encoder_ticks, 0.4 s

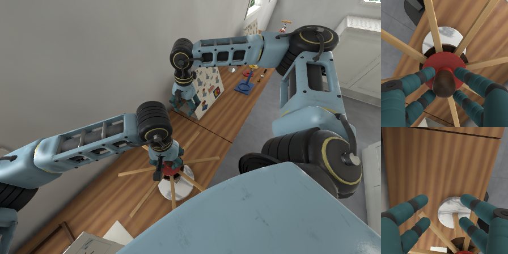R joints 112 58 -111 113 -80 84 24, 442 -237 341, 0 0 -100, -88 -47 0, 42, tips 18 -29 131, 19 29 131, -19 29 131, -19 -29 131. L joints 81 4 -85 111 -97 97 159, 290 -70 308, 0 0 -100, 60 80 0, 24, tips 18 20 132, 19 -20 131, -19 -20 131, -19 20 131. Torso joints 818. Base. Camera 114 -43 738, 48 -33 -81, -56 -83 0
3320,2713,790,3329,1132,3004,2316,42,18,-29,131,19,29,131,-19,29,131,-19,-29,131,2964,2098,1081,3311,939,3157,3856,24,18,20,132,19,-20,131,-19,-20,131,-19,20,131,818,0,0,2048

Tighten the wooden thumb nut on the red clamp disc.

3320,2713,790,3329,1132,3004,2316,43,18,-30,131,19,30,131,-19,29,131,-19,-28,130,2963,2101,1081,3311,939,3154,3849,13,18,14,132,19,-15,131,-19,-14,131,-19,16,131,818,0,0,2048
